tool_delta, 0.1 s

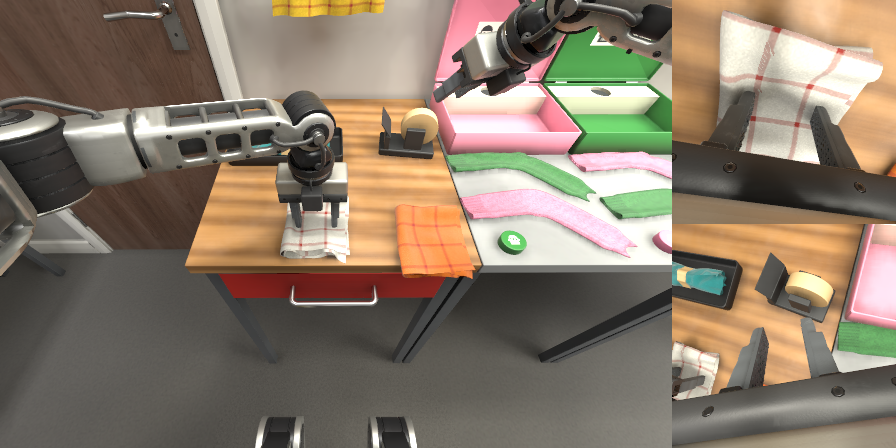R 194 256 483, -31 79 53, 90 5 44, 34. L -37 435 350, 0 100 0, 100 0 1, 56. Base. Head 0 52. Camera 1251, 0 79 62, 100 0 0

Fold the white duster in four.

R500500500 L491516503500500500501
